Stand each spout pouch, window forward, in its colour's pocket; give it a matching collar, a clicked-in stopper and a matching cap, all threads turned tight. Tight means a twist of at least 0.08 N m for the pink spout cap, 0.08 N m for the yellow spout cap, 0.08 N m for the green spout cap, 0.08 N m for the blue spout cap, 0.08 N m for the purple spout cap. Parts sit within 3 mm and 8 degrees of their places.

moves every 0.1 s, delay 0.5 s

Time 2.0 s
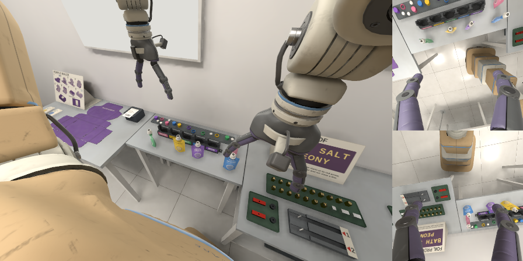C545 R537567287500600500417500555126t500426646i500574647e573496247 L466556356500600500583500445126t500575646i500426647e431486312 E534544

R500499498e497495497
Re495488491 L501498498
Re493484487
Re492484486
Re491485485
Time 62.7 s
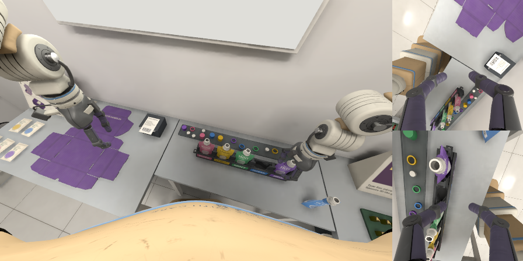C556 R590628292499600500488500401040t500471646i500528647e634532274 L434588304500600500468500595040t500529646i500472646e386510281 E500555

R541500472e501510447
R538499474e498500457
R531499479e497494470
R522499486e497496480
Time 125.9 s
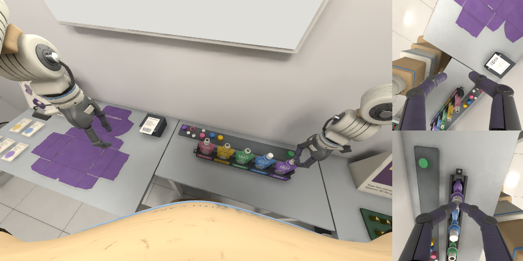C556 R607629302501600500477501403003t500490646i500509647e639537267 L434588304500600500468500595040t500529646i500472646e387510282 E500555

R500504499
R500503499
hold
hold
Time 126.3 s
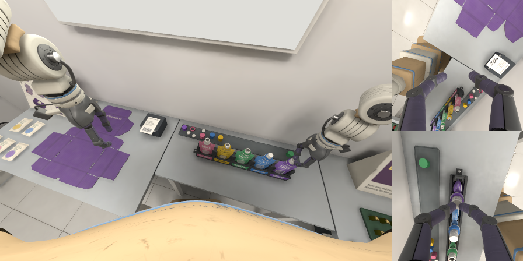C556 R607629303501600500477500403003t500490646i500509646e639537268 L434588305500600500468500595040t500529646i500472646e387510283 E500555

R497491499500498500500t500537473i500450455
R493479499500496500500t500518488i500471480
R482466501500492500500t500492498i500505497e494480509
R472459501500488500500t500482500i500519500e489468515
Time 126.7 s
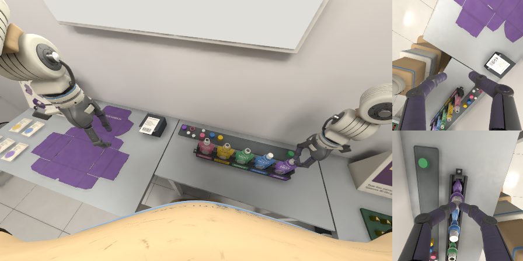C556 R606629302501600500477500403003t500490646i500509647e638537267 L434588304500600500468500595040t500529646i500472646e387510282 E500555

R464455502500485500500t500480501i500523501e482459520
R462455502500484500500t500486502i500519503e476459521
R461456502500484500500t500496501i500508501e473459519
R461457502500484500500i500501500e471459516
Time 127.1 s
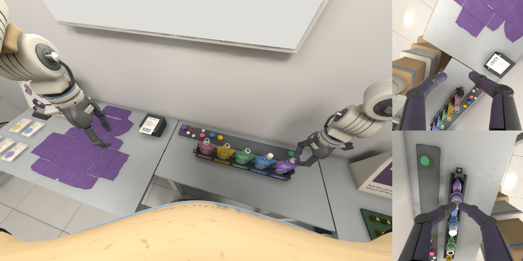C556 R604624302501600499481500402003t500489645i500509646e638535267 L434588304500600500468500595040t500529646i500472646e386510281 E500555

R463461502499486500500e473464513
R467466502499487501500
R473472501499489501500e478477506
R481480500500493501500e483481502
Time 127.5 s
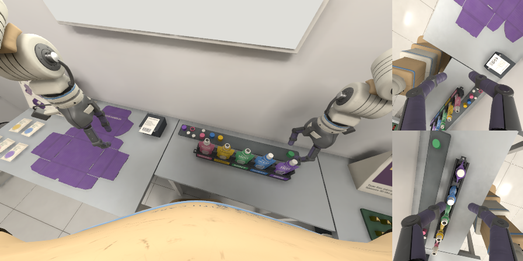C556 R588604303501600500505500400042t500470646i500529647e629516275 L434588304500600500468500595040t500529646i500472646e387510281 E500555

R490488499500496500500e489487500
R497495499e495495501
hold
hold
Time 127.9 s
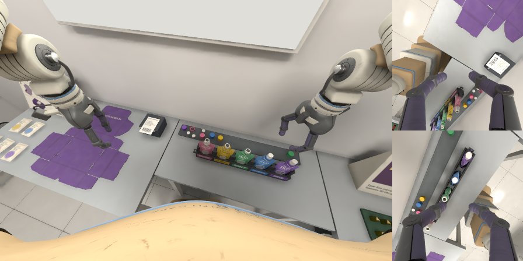C556 R576592304501600500522500402041t500471646i500528647e621506278 L434588304500600500468500595040t500529646i500472646e387510281 E500555

hold
hold
B500498497
B500491487
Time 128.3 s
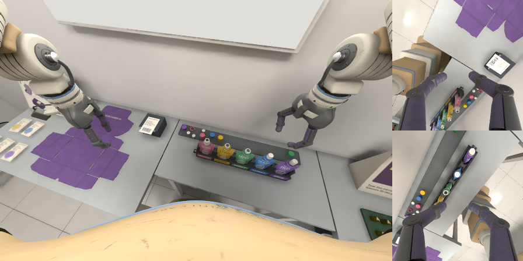C556 R573588305501600500527500404041t500471646i500528647e616500279 L434588304500600500468500595040t500529646i500472646e387510281 E500555

B499480474
B499469459
R506500498500500501500 B498459446
B497452437
B496447430
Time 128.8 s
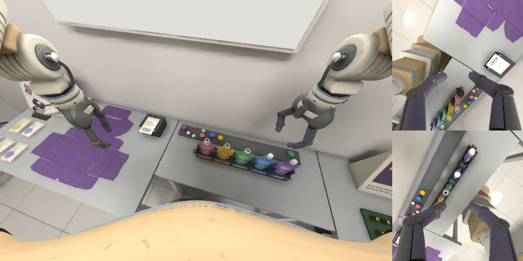C556 R573588305501600500527500404041t500471646i500528647e617500279 L434588304500600500468500595040t500529646i500472646e387510281 E500555

B496444424
R497498498 B496440419
B496442422
B496445427
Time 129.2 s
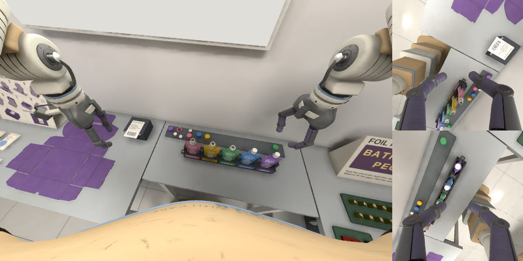C556 R574588304501600500527500404041t500471646i500528647e619501278 L435588304500600500468500595040t500529646i500472646e389510282 E500555

B496449433
B497456442
B498465453
B499476467
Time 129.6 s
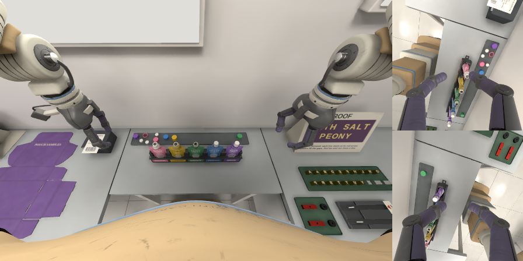C556 R573588304501600500527500404041t500471646i500528647e617500278 L434588304501600500468500595040t500529646i500472646e387510281 E500555

B500486481
hold
hold
R499499499
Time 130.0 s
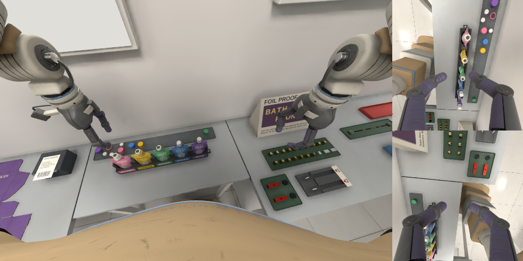C556 R572588304500600500527500404041t500471646i500528647e615500278 L433588304500600500468500595040t500529646i500472646e385510281 E500555

hold
hold
hold
hold
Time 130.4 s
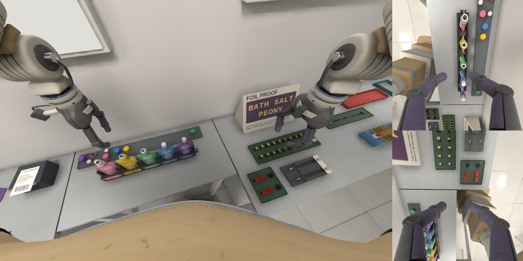C556 R572588305500600500527500404041t500471646i500528647e615500279 L433588304500600500468500595040t500529646i500472646e385510281 E500555

hold
hold
R500504499e504520508 L500504499e501506501
R500513499e508543513 L500512499e501515502
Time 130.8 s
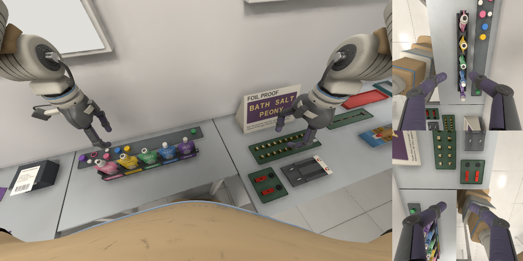C556 R573588305501600500527500404041t500471646i500528647e616500279 L434588304500600500468500595040t500529646i500472646e386510281 E500555

R501521499e507551513 L501520499e501522501
R501522499e503540508 L501522499e501523501
R500516498e500524503 L500517498e501519501
R499508498 L499509498
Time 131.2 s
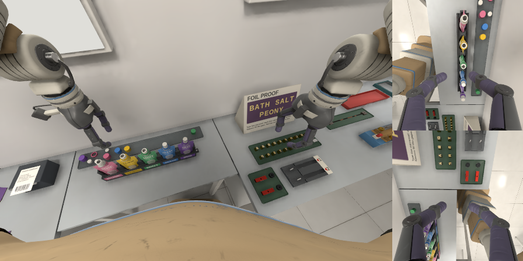C556 R573588305501600500527500404041t500471646i500528647e616500279 L434588304500600500468500595040t500529646i500472646e387510281 E500555

hold
hold
hold
hold
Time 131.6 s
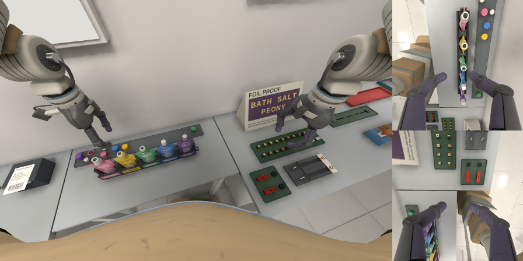C556 R573588305500600500527500404041t500471646i500528647e619510282 L434588304500600500468500595040t500529646i500472646e386510281 E500555

L494508503500499500500e499501499
L487519507500497500500e497502497
L479531512500495500500e495504497
L472539517501493500500e493511499
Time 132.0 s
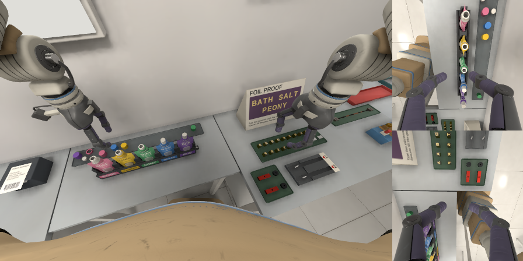C556 R572588305501600500527500404041t500471646i500528647e619510283 L434588304500600500468500595040t500529646i500472646e386510281 E500555

L467545520501492500500e492521502
L465548522501492500500e489532503
L464551522501492500500
L464552522501492500500
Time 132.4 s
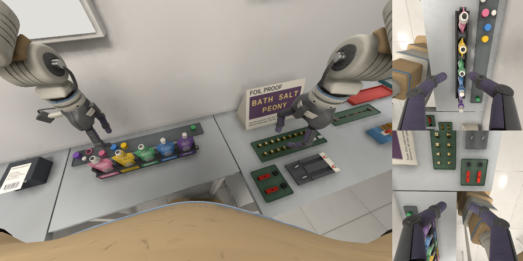C556 R572588305501600500527500404041t500471646i500528647e619510283 L430593306500600500465500594040t500529646i500472646e386510281 E500555

L465551522501492500500
L465550522501491501500e501537508
L467548521501492501500e506536510
L470543518501493500500e510529509
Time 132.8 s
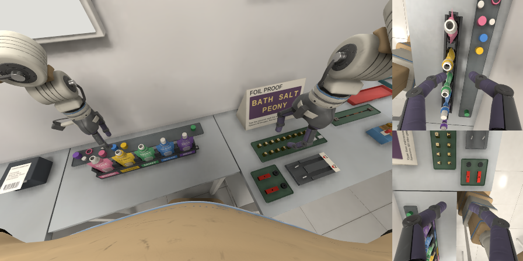C556 R573588305501600500527500404041t500471646i500528647e619510282 L415615316501600499454501589040t500529646i500472646e381522281 E500555

L477533514501495500500
L484522510502496500500
L493512505
R501499498
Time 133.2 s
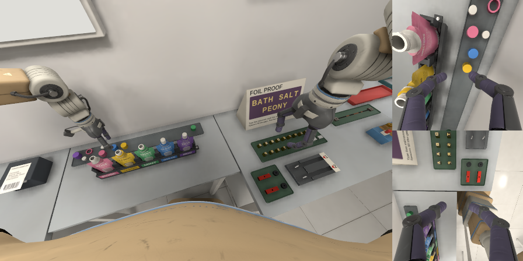C556 R573587304501600500527500404041t500471646i500528647e619510282 L401636325500600499444501583040t500529646i500472646e382535284 E500555

L501499500
hold
hold
L501498499
